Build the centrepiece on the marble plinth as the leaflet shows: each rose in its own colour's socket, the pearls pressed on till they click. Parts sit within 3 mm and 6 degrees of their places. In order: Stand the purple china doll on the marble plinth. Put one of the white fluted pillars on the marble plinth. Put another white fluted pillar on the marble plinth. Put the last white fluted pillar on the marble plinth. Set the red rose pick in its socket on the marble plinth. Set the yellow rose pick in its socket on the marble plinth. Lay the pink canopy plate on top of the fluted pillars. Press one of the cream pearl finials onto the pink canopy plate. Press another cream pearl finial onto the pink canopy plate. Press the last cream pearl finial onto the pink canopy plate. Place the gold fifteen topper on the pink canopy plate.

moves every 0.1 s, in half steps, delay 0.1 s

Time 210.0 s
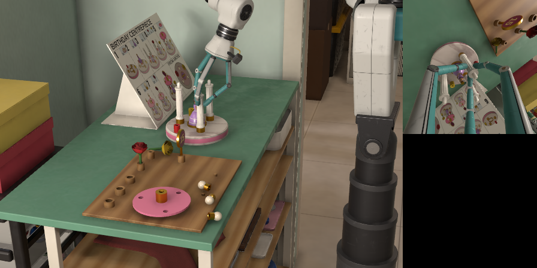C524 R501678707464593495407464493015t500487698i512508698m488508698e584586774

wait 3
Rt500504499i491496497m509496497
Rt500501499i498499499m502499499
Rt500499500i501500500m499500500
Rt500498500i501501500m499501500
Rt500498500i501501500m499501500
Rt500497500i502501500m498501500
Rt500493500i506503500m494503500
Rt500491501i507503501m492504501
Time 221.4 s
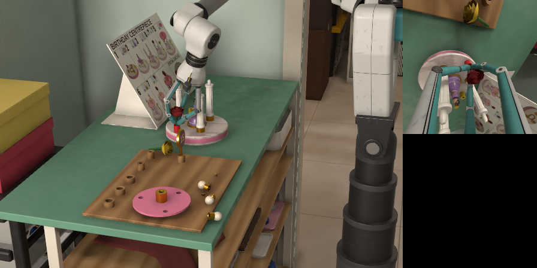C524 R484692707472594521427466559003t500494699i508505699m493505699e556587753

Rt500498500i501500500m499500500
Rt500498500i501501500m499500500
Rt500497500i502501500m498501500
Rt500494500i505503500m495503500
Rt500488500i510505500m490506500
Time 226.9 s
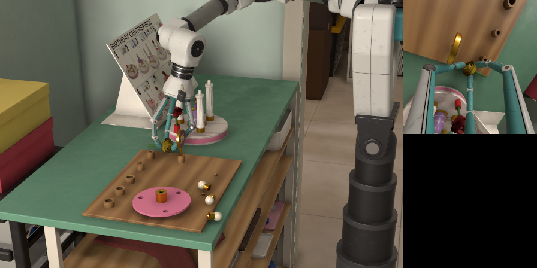C524 R477696679477597492410482541028t500480698i518510698m483510698e549598748

R516388563491508499500
R522378580483512497500
R526376594474520497500
R530378603465526493500
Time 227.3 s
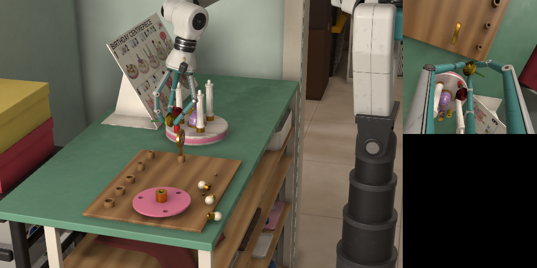C524 R479681689477597488412485546028t500480698i518510698m483510698e557592756

R530386610455532490500
R530392615447538488500
R528408614440542483500
R527422608438544480500
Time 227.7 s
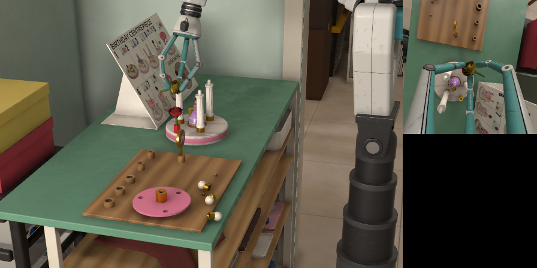C524 R484661708478591465424506565028t500480698i518510698m483510698e580594773

R526440601435542476500e581544543
R523454595436540472500
R520470588435540469500
R519486583434538466500m512492496
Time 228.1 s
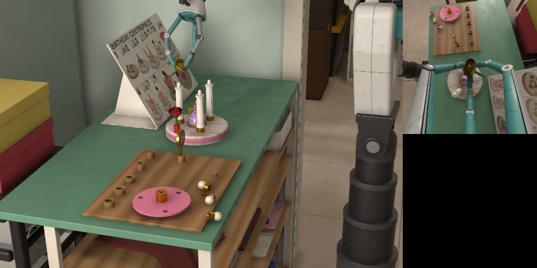C524 R488652720479579443441537572028t500480698i518510698m483510698e589599778

R519504578434534462500
R518522576435532460500
R517550570436528458500
R517580566439524457500
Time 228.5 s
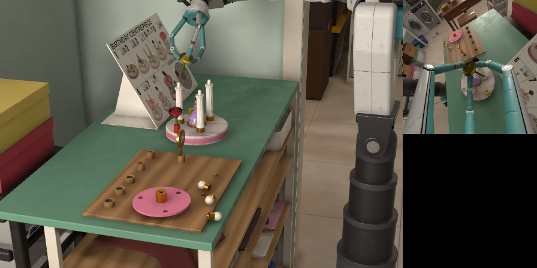C524 R491652732481558421466571561028t500480698i518510698m483510698e594608780

R515608550450518463500e470586480
R511622537463512472500e462582473
R508610518478506482500e467566474
R505584507489504491500
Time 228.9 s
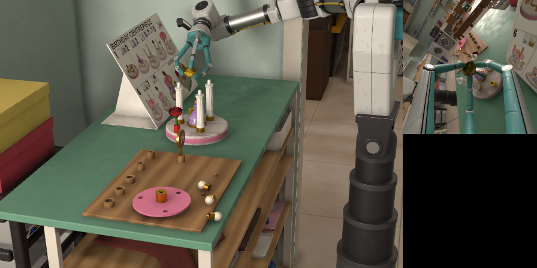C524 R493667740482539410487590541028t500480698i518510698m483510698e591621778

R503550499
hold
hold
hold
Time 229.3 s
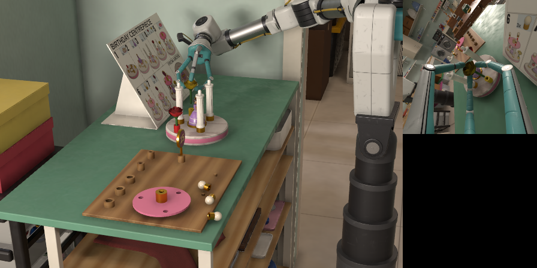C524 R493676741482536408490592538028t500480698i518510698m483510698e589626775

hold
R502498497
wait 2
R502500497
R502504497
R504508498498500499500
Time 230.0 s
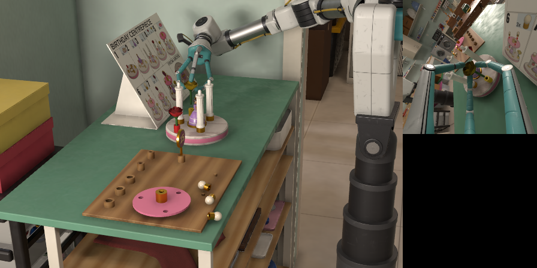C524 R493676741482536409490592538028t500480698i518510698m483510698e589627775

R504510498
R502512497
R502512497
R502512497
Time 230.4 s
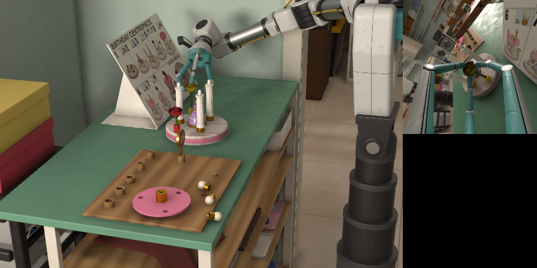C524 R493679741482536408490592538028t500480698i518510698m483510698e588628775

R501512498
R501512498i489493497m512492496
R502512497
R502512497
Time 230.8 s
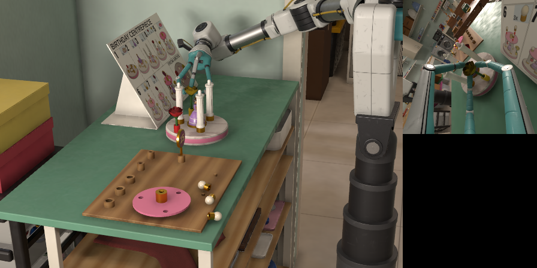C524 R493681741482536408490592538028t500480698i518510699m482510698e587629774

R502512497
R502512497
R502512497
R502512497
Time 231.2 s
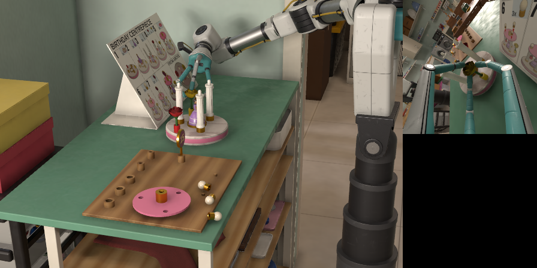C524 R493683741482536408490592538028t500480698i518510699m482510698e587631774

R502512497
R502510497
hold
hold
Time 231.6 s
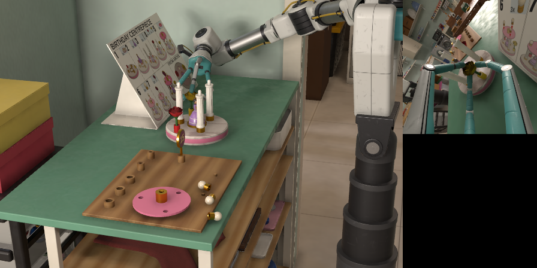C524 R493685741482535408490592537028t500479698i518509699m483509698e586632773

R502500497500500500500
hold
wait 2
Rt500505499i495497498m506497498
Rt500499500i500500501m501500500
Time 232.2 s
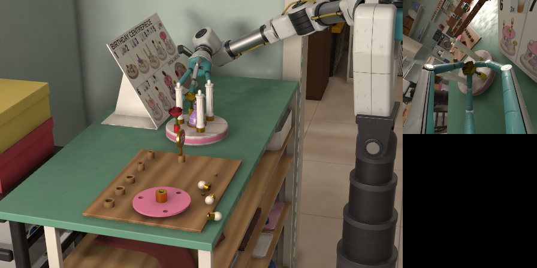C524 R493686741482535408490592537028t500478699i518509699m482509698e586632773

Ri501501500m499501500
Rt500499500i501501500m498501500
Rt500499500i502501500m498501500
Rt500498500i503502500m498501500
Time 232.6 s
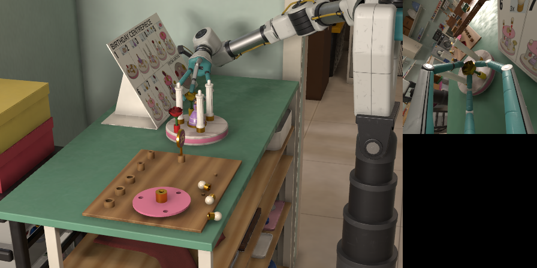C524 R493686741482535408490592537032t500476699i519510699m481510698e586632773

Rt500493500i507505500m493504500
Rt500492500m493505501
Rt500496501
Ri502502501
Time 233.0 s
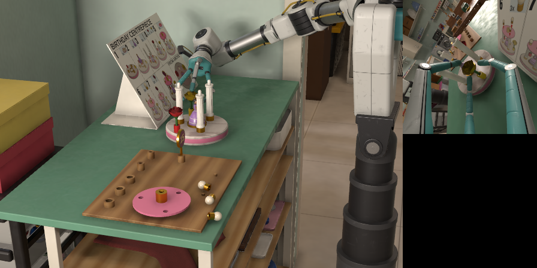C524 R493686741482535408490592537048t500468699i526514699m474514699e586632773

Ri501501500
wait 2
R505488515
R509476533
R511444544504498505500
